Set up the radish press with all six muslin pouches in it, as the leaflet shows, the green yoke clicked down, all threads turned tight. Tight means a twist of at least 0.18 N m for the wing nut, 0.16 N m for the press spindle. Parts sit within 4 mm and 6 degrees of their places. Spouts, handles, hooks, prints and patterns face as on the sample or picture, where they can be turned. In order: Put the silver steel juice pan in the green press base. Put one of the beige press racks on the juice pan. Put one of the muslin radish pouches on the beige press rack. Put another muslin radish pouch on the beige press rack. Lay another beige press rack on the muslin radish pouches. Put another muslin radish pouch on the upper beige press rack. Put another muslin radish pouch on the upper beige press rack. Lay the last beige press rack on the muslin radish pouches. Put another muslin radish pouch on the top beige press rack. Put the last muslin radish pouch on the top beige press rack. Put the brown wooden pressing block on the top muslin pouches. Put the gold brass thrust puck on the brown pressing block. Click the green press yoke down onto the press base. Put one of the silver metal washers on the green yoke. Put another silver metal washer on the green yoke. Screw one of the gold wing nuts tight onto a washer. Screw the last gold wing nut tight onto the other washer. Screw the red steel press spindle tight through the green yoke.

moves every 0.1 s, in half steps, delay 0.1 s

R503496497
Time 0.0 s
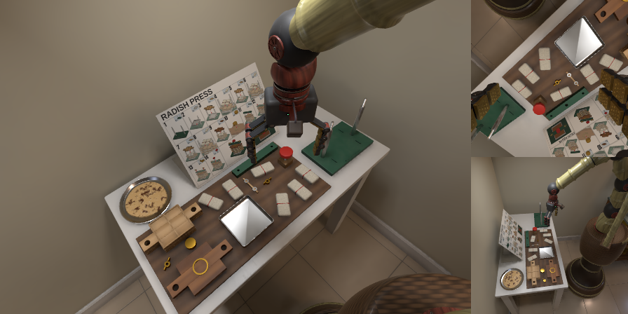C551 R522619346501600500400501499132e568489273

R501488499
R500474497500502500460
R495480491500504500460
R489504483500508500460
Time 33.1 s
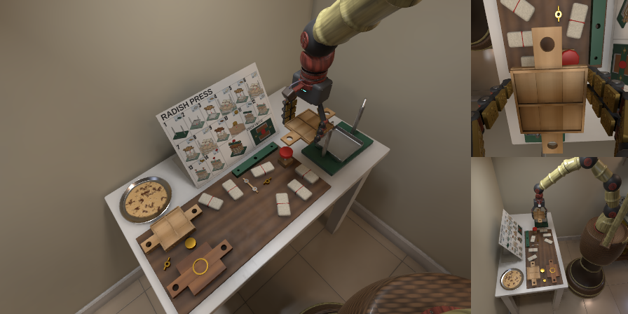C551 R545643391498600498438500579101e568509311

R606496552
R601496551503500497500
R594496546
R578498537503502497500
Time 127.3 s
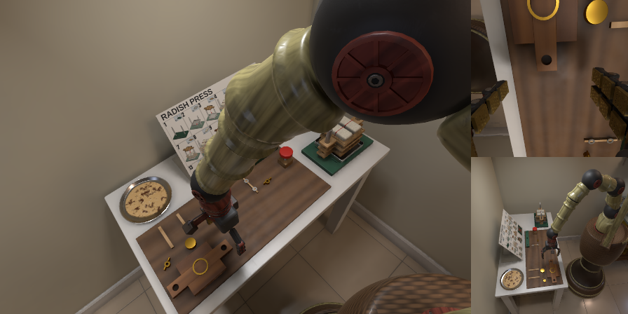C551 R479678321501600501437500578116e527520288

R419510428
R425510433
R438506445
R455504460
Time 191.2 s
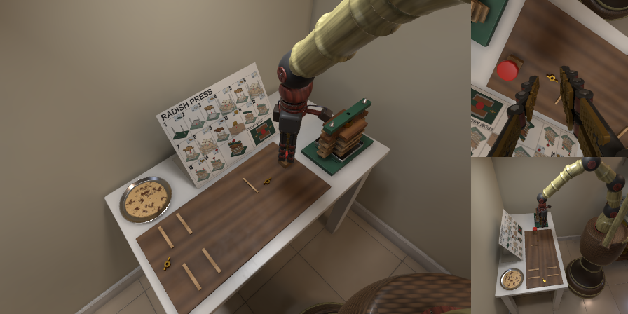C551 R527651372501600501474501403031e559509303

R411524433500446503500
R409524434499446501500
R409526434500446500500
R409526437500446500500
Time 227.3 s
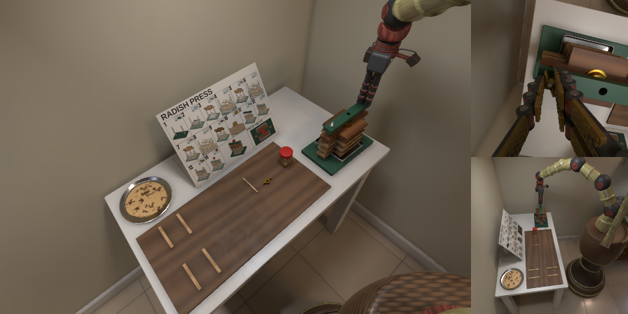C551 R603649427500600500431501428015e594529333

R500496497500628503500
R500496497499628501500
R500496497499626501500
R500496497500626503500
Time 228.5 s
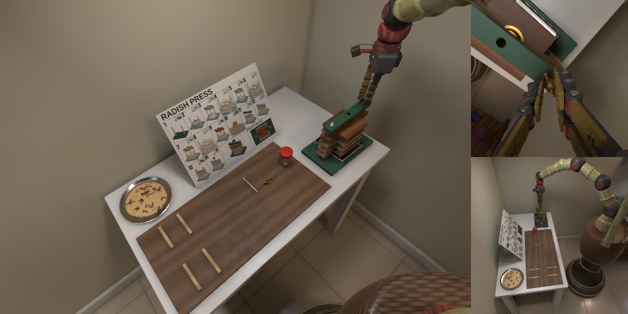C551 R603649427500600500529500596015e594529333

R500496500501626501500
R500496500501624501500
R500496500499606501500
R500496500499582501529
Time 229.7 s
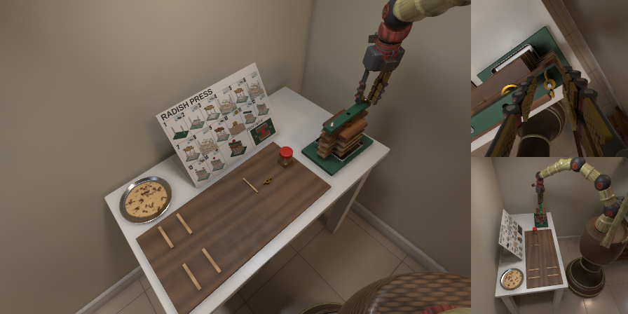C551 R603649427500600501599500511043e594529333

hold
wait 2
R500496497500472500500
R500496497501438499500
R500496497501406499500
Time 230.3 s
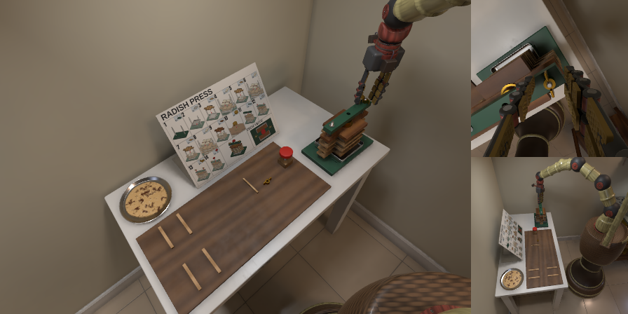C551 R603649427500600501598500517044e594529333

R500496497501386499500
R500496497501376499500
R501498499501374499500
R501498499499374499500
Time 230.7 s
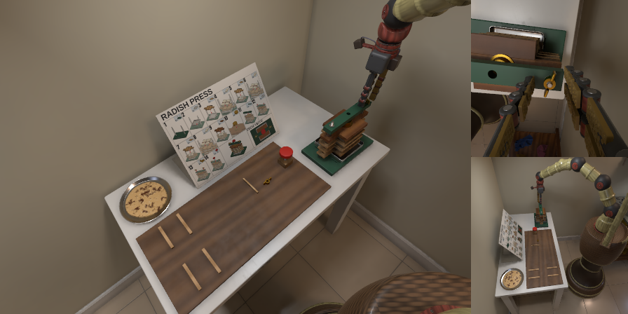C551 R603649427500600501560499580044e594529333

R501496499499374499500
R500496497501374499500
R502496496503374500500
R502496496500374500500
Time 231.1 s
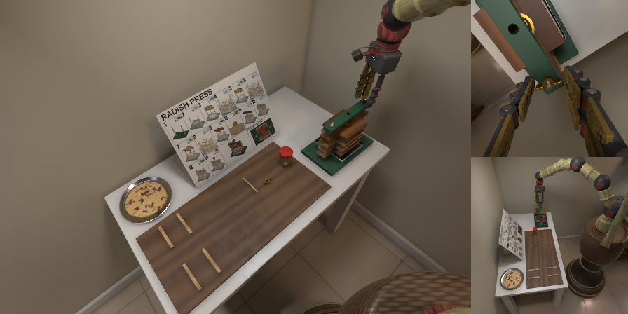C551 R603649427500600501476499597044e594529333

R501496499500374500500
R501498499501374499500
R501498499501374499500
R500496497501372499500
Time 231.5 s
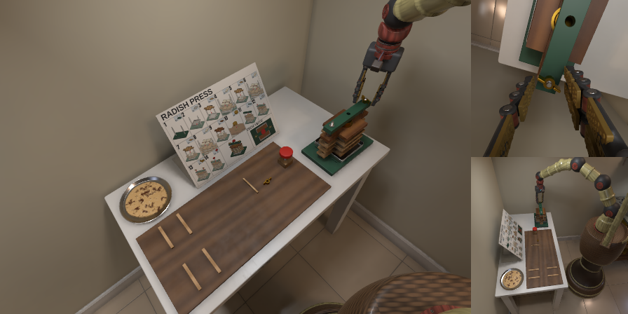C551 R603649427500600501410499543044e594529333

R500496497501372499500
R500496497501374499500
R501496499501374499500
R501496499501374499500
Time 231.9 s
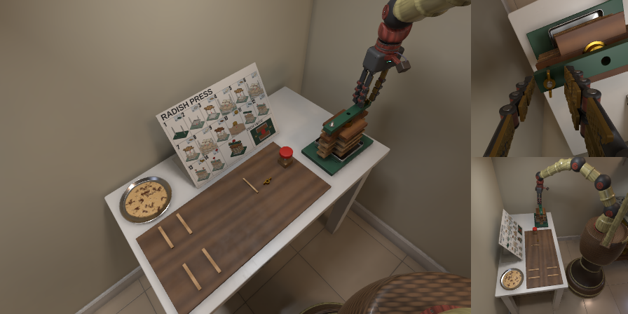C551 R603649427500600501410500457044e594529333

R500496497501374499500
R500496497501374499500
R500496497501374499500
R500498497500374497500
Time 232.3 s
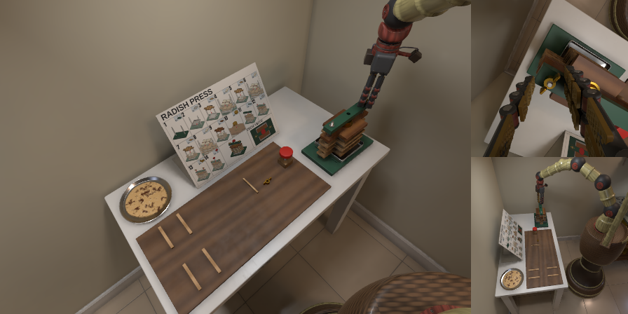C551 R603649427500600501477501403044e594529333

R500498497501374499500
R500496497501372499500
R500496497501376499500
R500496497501394499500
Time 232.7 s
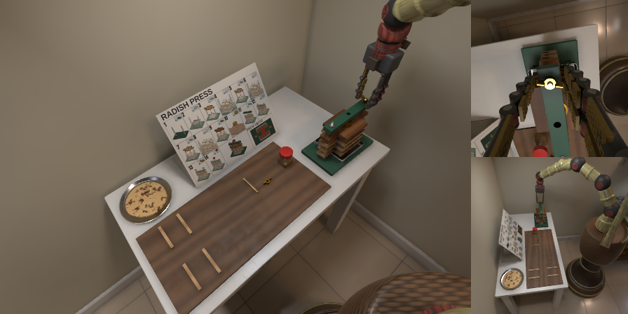C551 R603649427500600501561501421044e594529333

R500496497500418500467
R501496499500452500500
hold
hold
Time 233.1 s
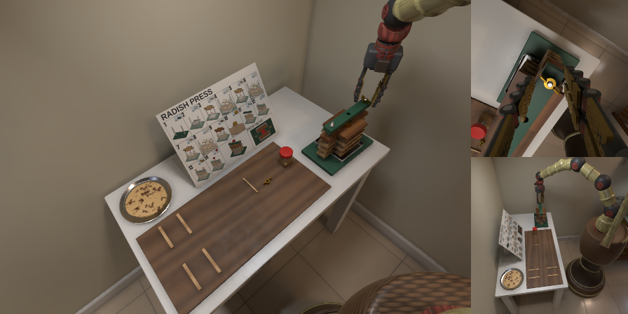C551 R603649427500600501595500469044e594529333

hold
hold
hold
hold
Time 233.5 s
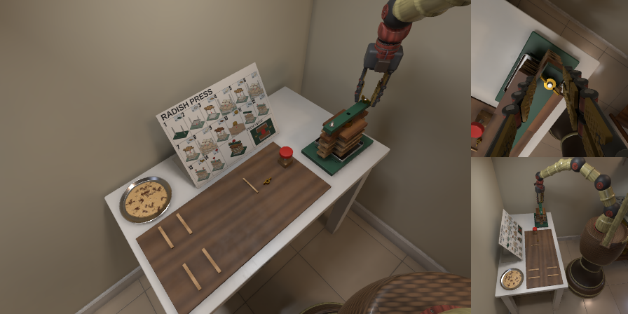C551 R603649427500600501595500470036e594529333

hold
hold
hold
hold
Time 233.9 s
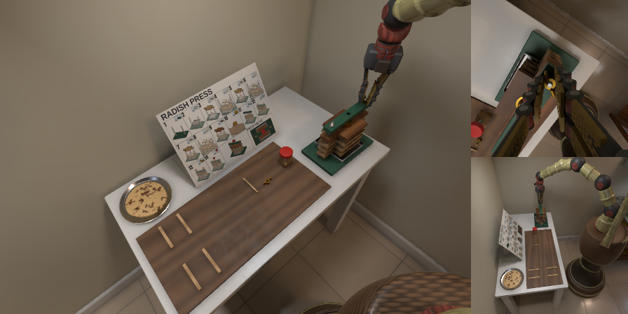C551 R603649427500600501595500470015e594529333

hold
hold
R501496499500530500500
R501496499500562500500
R501496499500594500500
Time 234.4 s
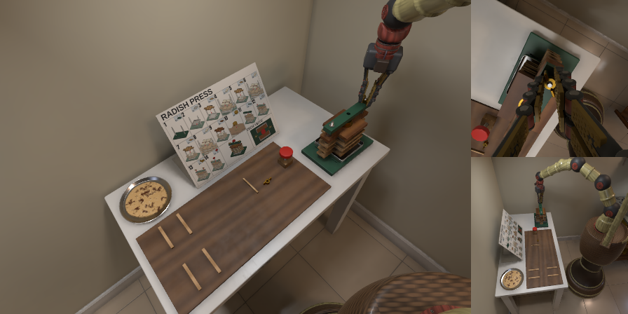C551 R603649427500600501590500457015e594529333

R501496499499610501500
R501496499499608501500
R501496499500594500500
R500496497500574500500
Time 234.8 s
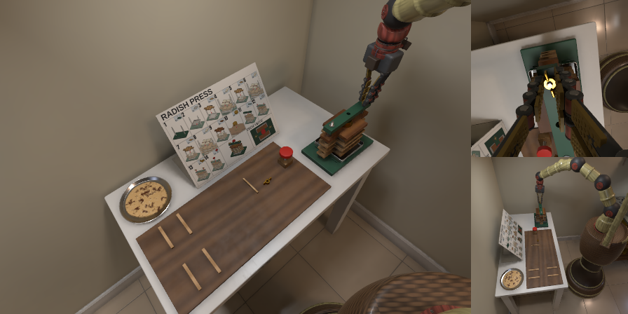C551 R603649427500600500540500408015e594530334

R500496497501560501500
R500496497501552501500
R500496497501550501500
R500496497499548501500
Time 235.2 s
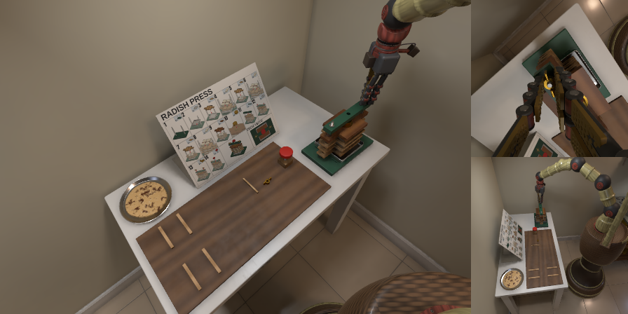C551 R603649427500600501499501400015e594529333

R500496497499548501500
R500496497499550501500
R500496497501550501500
R500496497501548501500
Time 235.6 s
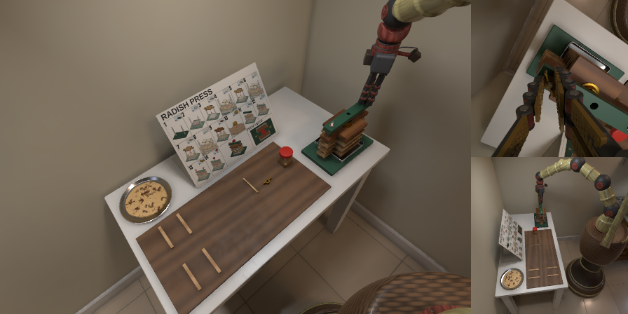C551 R603649427500600500464500407015e594529333

R500496497500548500500
R500496497499550501500
R500496497499550501500
R500496497500550500500
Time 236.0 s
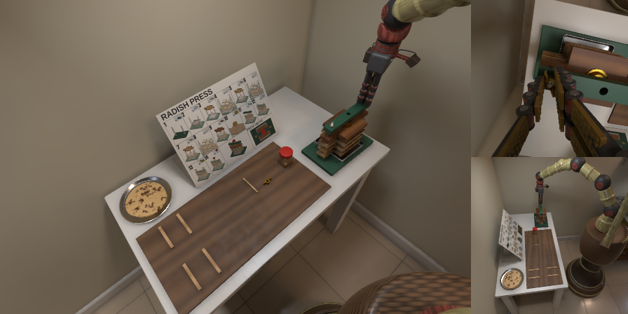C551 R603649427500600501435500424015e594529333

R500496497500550500500
R500496497501550501500
R500496497501548501500
R500496497500548503500
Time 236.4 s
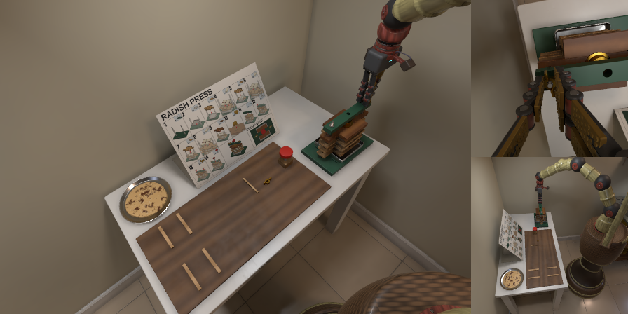C551 R603649427500600501413501451015e594529333

R500496497499548501500
R500496497500538500500
R500496497500526500500
R500496497500488500500
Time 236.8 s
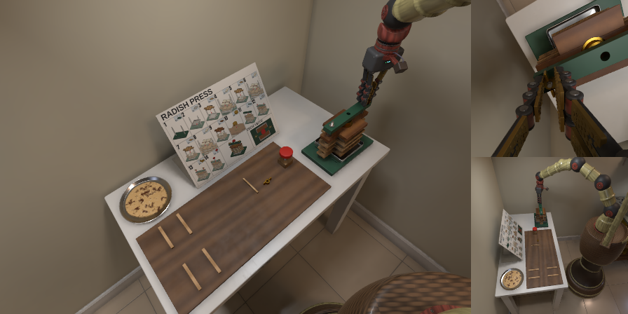C551 R603649427501600501403501477015e594529333

hold
hold
hold
hold
R500496497500510500500
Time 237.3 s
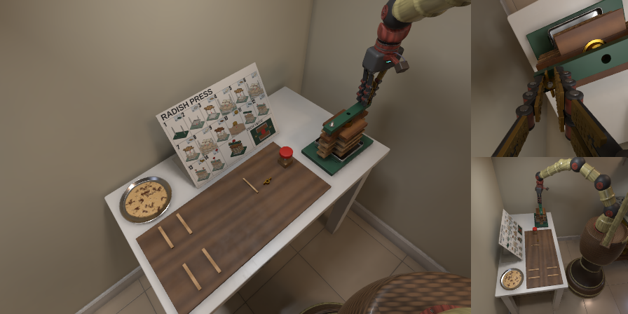C551 R603649427500600500404501471015e594529333

R500496497500520500500
R500496497501522501500
R500496497501518501500
R500496497499512501500
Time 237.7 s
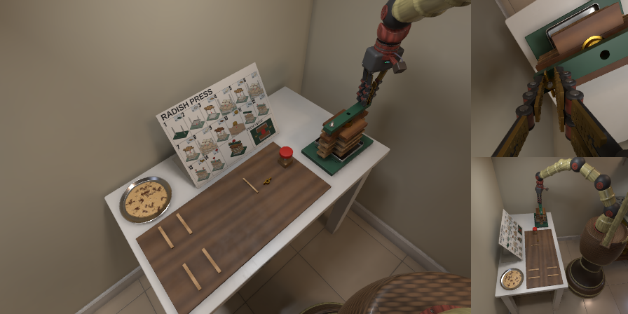C551 R603649427501600501402501480015e594529333

hold
R500496497500504500500
hold
hold
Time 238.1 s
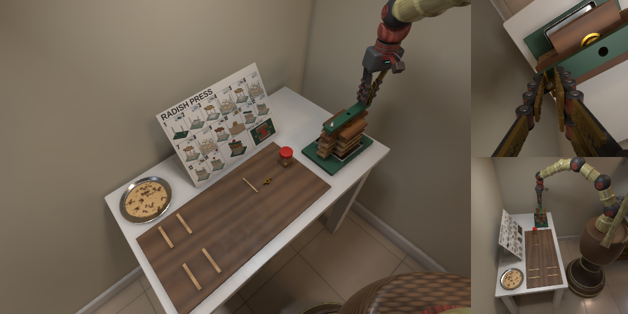C551 R603649427500600500401500484015e594529333

R500496497501502501515
hold
hold
hold
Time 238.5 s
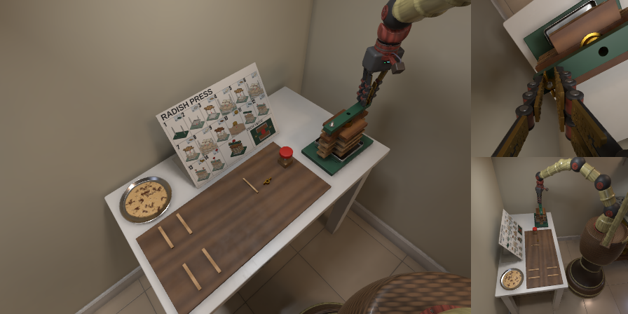C551 R603649427500600501401501484015e594529333

hold
hold
hold
hold
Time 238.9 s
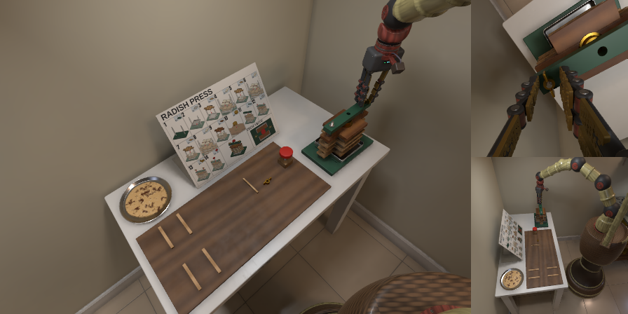C551 R603649427500600501401500485030e594529333

R500478497
R496460496500496500500
R478450485500488500500
R456458470500478500500
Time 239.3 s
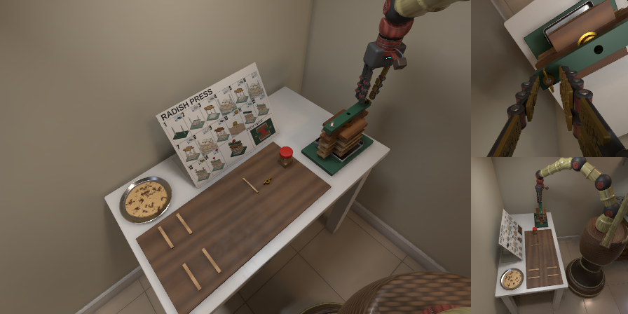C551 R602645426500600501401500483030e594527332

R430474456500466500500
R413488450500454500500
R406498445500446500500
R407500447500444500500
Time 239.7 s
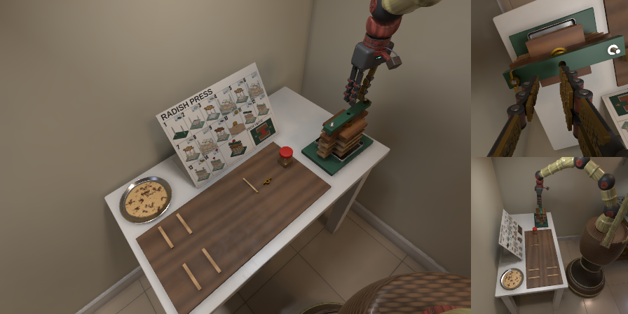C551 R587641418500600501409501458030e587520325

R414498449500444500500
R420498452500442500500
R424498453499442501500
R425504455499442501500
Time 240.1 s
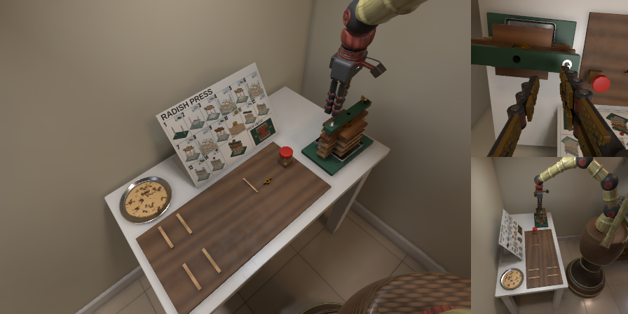C551 R570641408500600502433502425030e579515319

R430514456500444500500
R432524459500444500500
R435534462500444500500
R439542464499442501500
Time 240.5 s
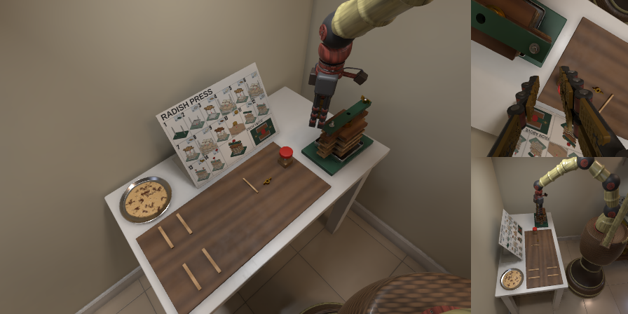C551 R555645400500600501468501405030e572513315

R442550464499442501500
R443550465501444501500
R441554462501444501500
R438554462501442501500
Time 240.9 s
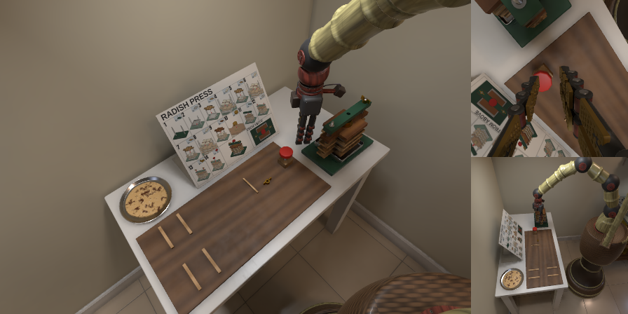C551 R542656393500600501508501400030e566516316

R434558461500442500500
R429562459500444500500
R428564458500448500500
R432560459501456501500
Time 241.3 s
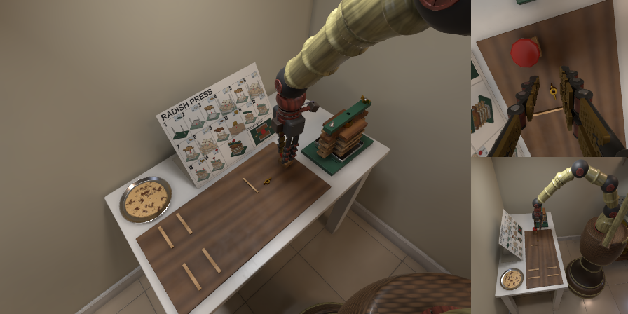C551 R528669385500600501547501412030e557522317

R445550464501466501500
R459534473501478501500
R474520483500488503500
R485512490
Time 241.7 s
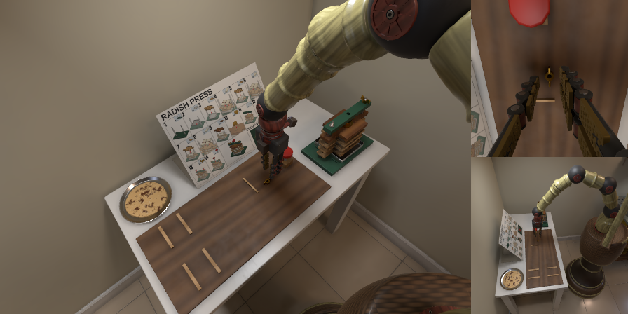C551 R517679379500600501565501424030e549528318

R495504494
R499500496500500500500
hold
hold
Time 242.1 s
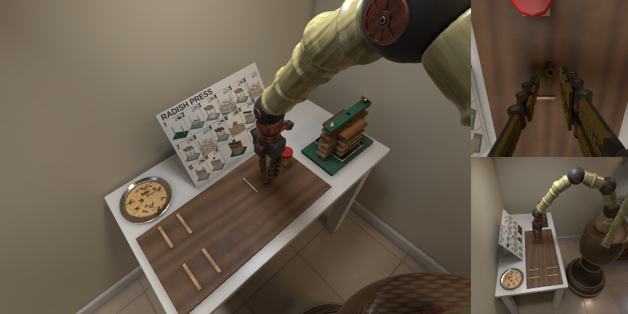C551 R515680378500600501566501425030e547529318

R503512497501502501500
R503526497
R503536494500504500500
R500532500
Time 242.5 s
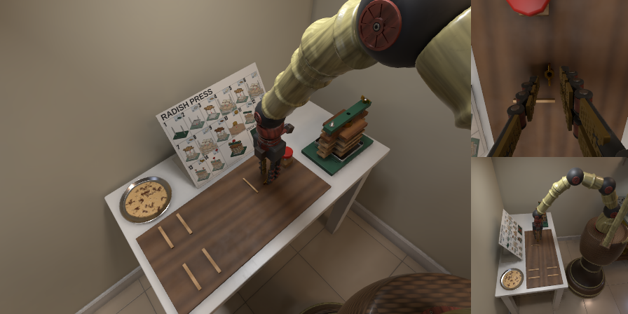C551 R516684377499600501565501424030e547531319

R500530497
R501526499
R501520499
R503516497
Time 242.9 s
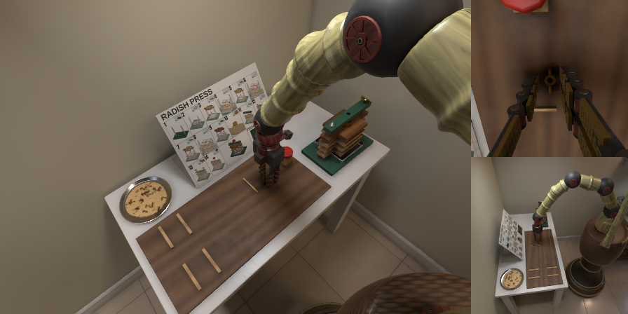C551 R515691378500600501564501424030e545535322

hold
hold
R501496499
R501496499500500500470
hold
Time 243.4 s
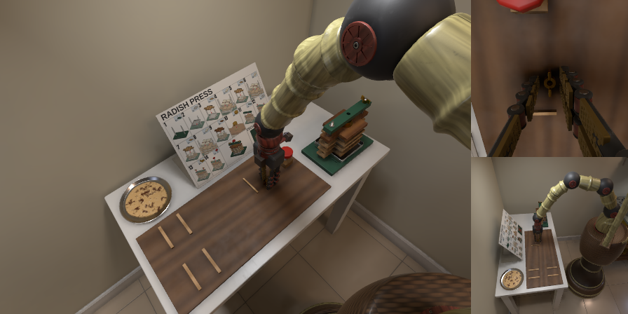C551 R515693377500600501564501424030e545537322

hold
hold
hold
hold
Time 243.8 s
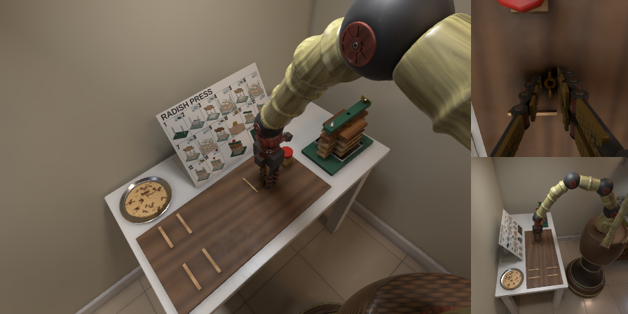C551 R515693378500600501564501424020e545537322

hold
hold
hold
hold
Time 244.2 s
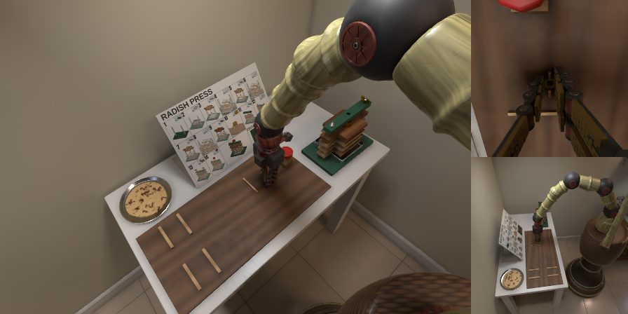C551 R515693378500600501564501424015e545537322

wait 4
R503496497
hold
hold
hold
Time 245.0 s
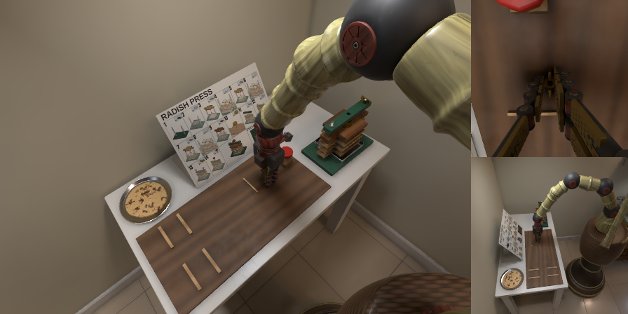C551 R516693377500600501564501424014e545537322

R504482499
R506466500500498500500
R517442506500494500500
R532428511500488500500
R550416519500480500500
